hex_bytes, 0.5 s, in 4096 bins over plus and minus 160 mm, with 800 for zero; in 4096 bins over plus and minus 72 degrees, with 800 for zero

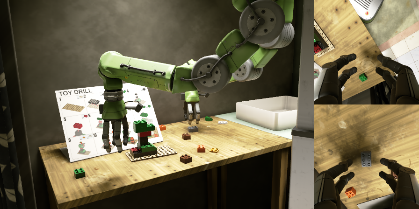R 159 364 1387, -1 100 0, 13 0 -99, 64, tips 18 -40 147, 18 40 147, -18 39 146, -18 -40 146. L -141 306 878, 0 100 0, -14 0 -99, 48, tips 18 32 146, 18 -32 147, -18 -31 147, -18 31 146. Base. Camera 427, -1 20 98, 100 4 0

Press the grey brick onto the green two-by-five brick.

82D7E88557FF8047ED7D68008008008008008008008008008008008008008008008008008009E3800800800800800800800800800800800800800800800
